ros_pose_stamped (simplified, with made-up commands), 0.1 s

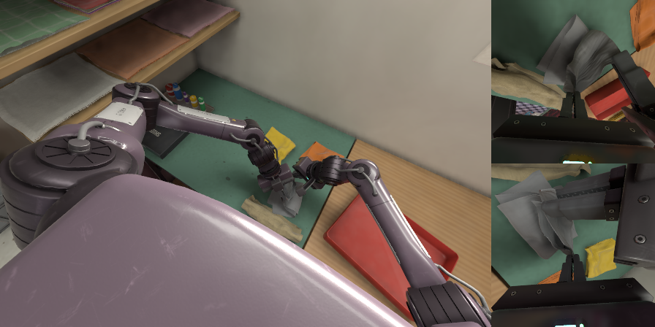R 504 80 93, 19 44 -88, 5 89 46, 2. L 407 71 89, 0 -56 -83, 71 -59 40, 3. Base. Head 35 59. Camera 112 40 762, 41 29 -86, 57 -82 0
right_pose: {position: {x: 0.5038, y: 0.0796, z: 0.0935}, orientation: {x: 0.049, y: 0.968, z: 0.232, w: 0.089}}
right_gripper: {position: 0.0021}
left_pose: {position: {x: 0.4067, y: 0.0712, z: 0.0894}, orientation: {x: 0.883, y: 0.365, z: -0.113, w: 0.271}}
left_gripper: {position: 0.0033}
base: {forward: 0.0000, left: 0.0000, turn_left: 0.000}
head: {pan: 0.608, tilt: 1.037}

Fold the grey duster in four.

right_pose: {position: {x: 0.5031, y: 0.0829, z: 0.0906}, orientation: {x: 0.049, y: 0.967, z: 0.232, w: 0.089}}
right_gripper: {position: 0.0000}
left_pose: {position: {x: 0.4060, y: 0.0744, z: 0.0866}, orientation: {x: 0.882, y: 0.364, z: -0.113, w: 0.276}}
left_gripper: {position: 0.0013}
